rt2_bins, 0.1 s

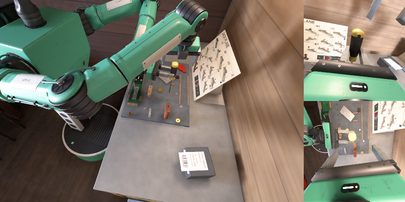R 664 61 339, -4 27 -96, 96 27 4, 110. L 647 106 236, 100 7 0, 7 -100 0, 32. Base. Camera 694 -435 716, -15 57 -81, 95 31 4

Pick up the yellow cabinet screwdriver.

0 128 134 127 120 129 123 0 128 128 128 128 128 128 253 128 128 128
